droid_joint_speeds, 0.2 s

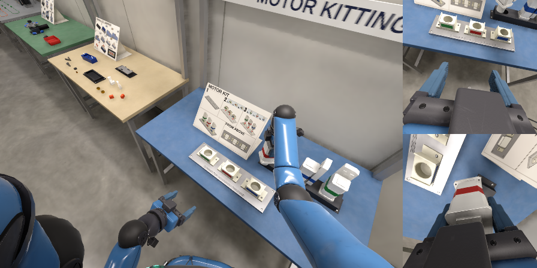R joints -2 38 66 -4 -104 -100, 653 -215 204, 2 -7 -100, 98 18 1, 68. L joints -4 -45 142 26 -51 -33, 322 125 224, 68 -38 -62, -48 -88 0, 82. Torso joints 832. Base. Camera 106 14 903, 63 12 -77, 19 -98 0

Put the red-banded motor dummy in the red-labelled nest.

[-0.17, -0.05, 0.12, -0.01, -0.15, 1.33, 0.53, 0.01, 0.00, 0.00, 0.01, 0.00, -0.01, 0.13, 0.000, 0.000, 0.000, 0.00]
